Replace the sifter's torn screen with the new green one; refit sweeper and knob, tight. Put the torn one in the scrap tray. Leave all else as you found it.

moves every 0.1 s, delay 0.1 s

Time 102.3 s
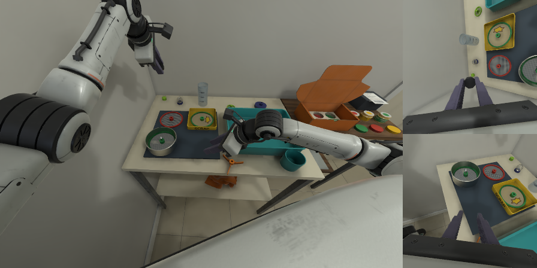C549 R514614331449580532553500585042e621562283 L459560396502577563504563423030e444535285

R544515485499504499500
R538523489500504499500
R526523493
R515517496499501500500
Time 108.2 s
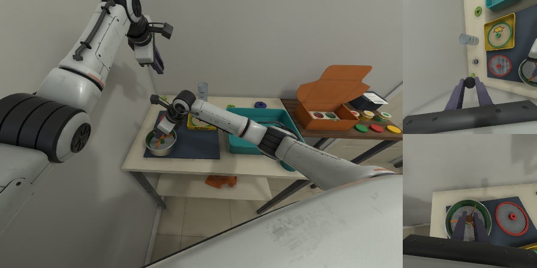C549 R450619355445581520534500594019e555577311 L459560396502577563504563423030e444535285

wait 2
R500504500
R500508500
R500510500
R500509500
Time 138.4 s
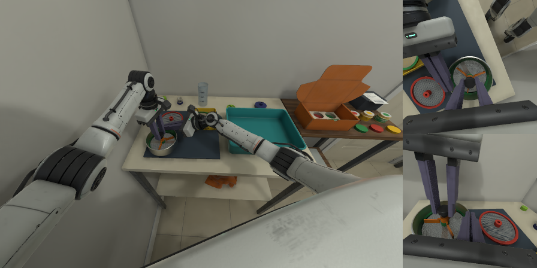C549 R455623371412541526528500596003e566589300 L453619354500600500439500421030e439560280

L500500500500554500500
L500500500500554500500
L500500500500554500500e494495501
L500500500500554500500
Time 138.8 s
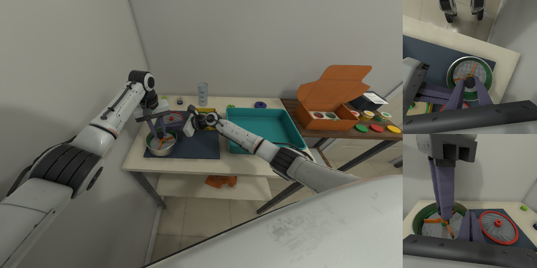C549 R455623371412541526528500596003e566589300 L453620354500600500402500482030e437558281

L500500500500554500500
L500500500500554500500
L500500500500554500500
L500500500500554500500
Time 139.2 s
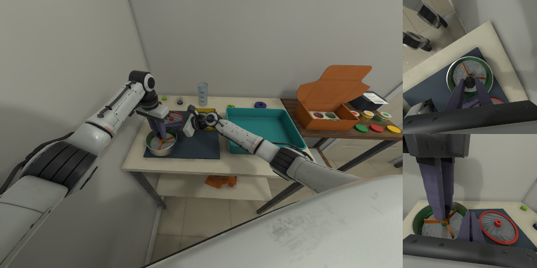C549 R455623371412541526528500596003e566589300 L453620354500600500427500568030e435557281

L500500500500554500500
L500500500500554499500
L500500500500554500500
L500500500500554500500
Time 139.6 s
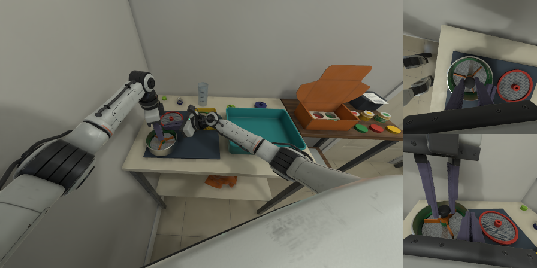C549 R455623371412541526528500596003e566589300 L453620354500600500501500600030e434556281

L500500500500554500500
L500500500500554500500
L500500500500554500500
L500500500500552500500
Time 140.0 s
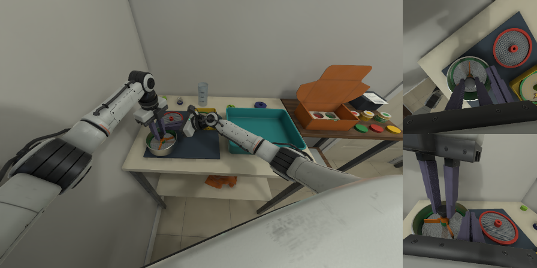C549 R455623371412541526528500596003e566589300 L453620354500600500567500574030e433555281

L500500500500545500500
L500500500500535500520e496495501
L500500500500520500500
hold
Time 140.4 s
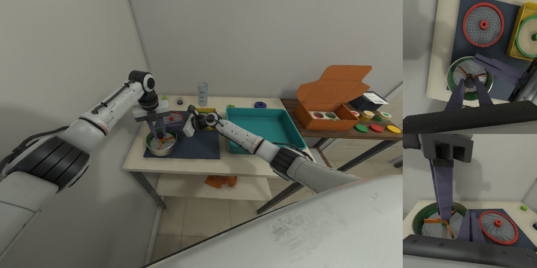C549 R455623371412541526528500596003e566589300 L453620354500600500598500520030e432554282

hold
L500500500500500500500
hold
L500500501500497500500
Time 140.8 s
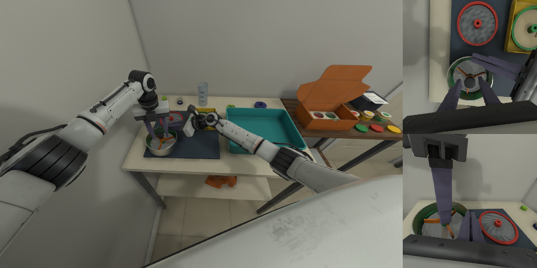C549 R455622371412541526528500596003e566589300 L453620354500600500598500519050e432553282

L500500501500484500500
L500500500500469500500
L500501499500457500500
L500500500500450500500
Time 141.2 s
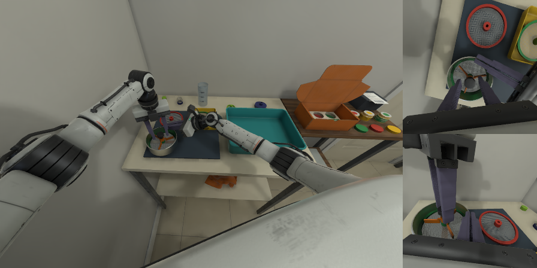C549 R455622371412541526528500596003e566589300 L453620354500600500586500550050e432554281

L500500500500447500500
L500500500500446500500
L500500500500446500500
L500500500500446500500
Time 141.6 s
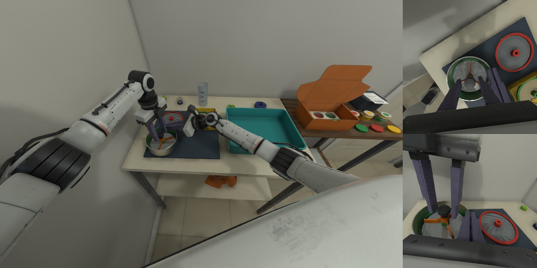C549 R455622371412541526528500596003e566589300 L453619354500600500512500599050e433556281

L500500500500446500500
L500500500499447500500
L501501500499447500500
L500500500500446501500
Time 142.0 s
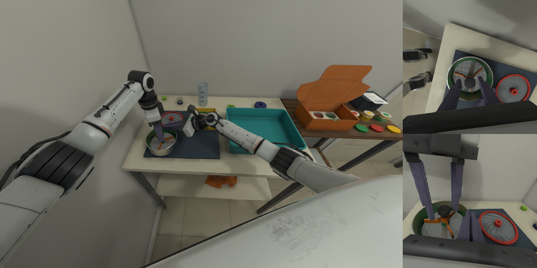C549 R455622371412541526528500596003e566589300 L453619354500600500444500583050e435557281

L499500500500446501500e501500500
L500500500500446500500
L500500500500446500500
L500500500500446500500
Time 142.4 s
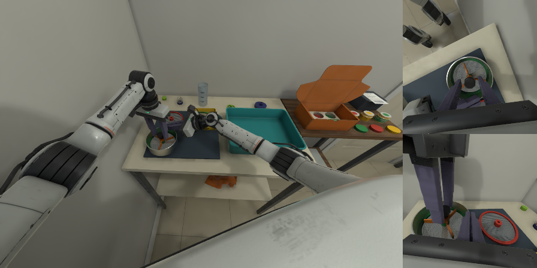C549 R455623371412541526528500596003e566589300 L453620354500600500400500504050e436558281

L500500500500446500500
L500501500500446500500
L500501500500446500500
L500500500500446500500
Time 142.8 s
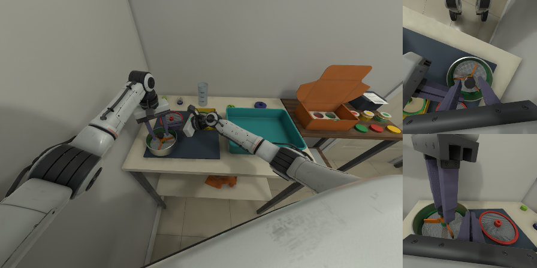C549 R455623371412541526528500596003e566589300 L453620354500600500423500436050e438560280

L500500500500446500500
L500500500500448500500
L500500500500455500500
L500500501500464500460
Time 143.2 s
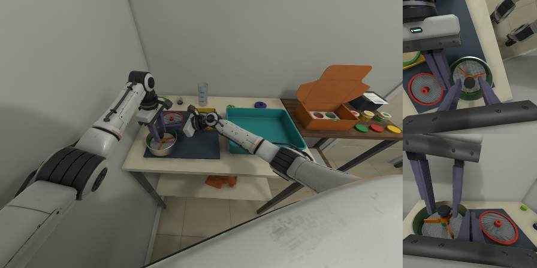C549 R455623371412541526528500596003e566589300 L453620354500600500500500400050e440561280

L500500501500479500460
L500500500500492500460
L500500500
L500500500500500500460
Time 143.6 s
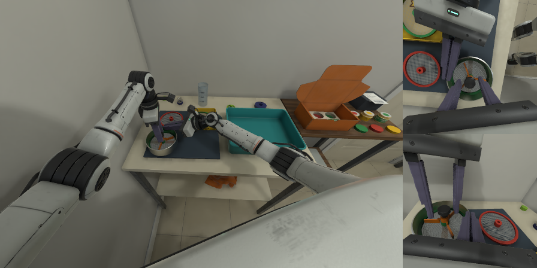C549 R455623371412541526528500596003e566589300 L453620354500600500520500402031e441561280

L500500500500500500490
L500500500500500500490
L500500500500500500490
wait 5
L500500500500512500500e495498500
L500500500500525500500
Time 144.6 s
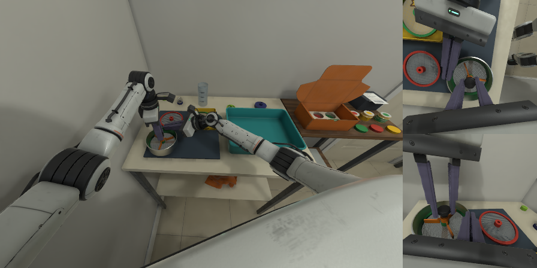C549 R455623371412541526528500596003e566589300 L453620354500600500517500402030e440561280

L500500500500538500500
L500500500500548500500
L500500500500552500500
L500500500500552500500
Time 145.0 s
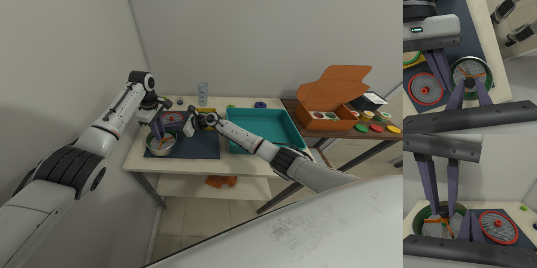C549 R455623371412541526528500596003e566589300 L453620354500600500456500410030e438560281

L500500500500553500500
L500500500500553500500
L500500500500553500500
L500500500500553499500
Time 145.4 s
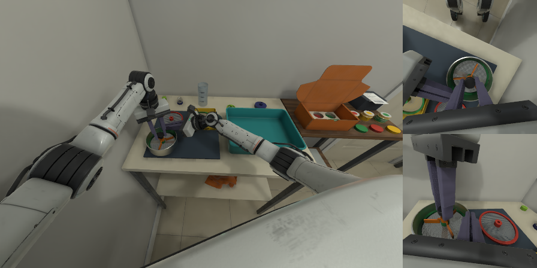C549 R455623371412541526528500596003e566589300 L453620354500600500405500470030e437559281

L500500500500553499500
L501500500500553500500
L501500500500553500500
L501500500500553499500
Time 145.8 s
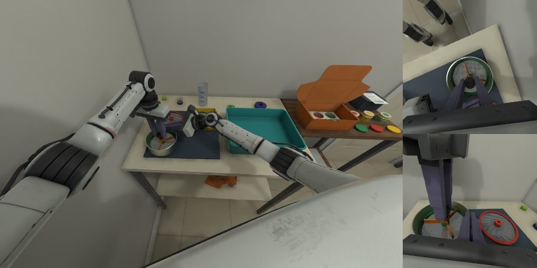C549 R455623371412541526528500596003e566589300 L453620354499600500413500549030e436558281

L501500500500553499500e494495501
L501500500500554499500
L500500500500554499500
L500500500500553500500
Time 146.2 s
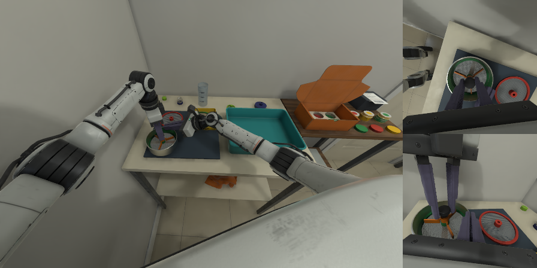C549 R455623371412541526528500596003e566589300 L453620354500600500476500597030e434556281

L501500500500553500500
L501500500500551500500
L500500500500542500500
L500500500500530500500
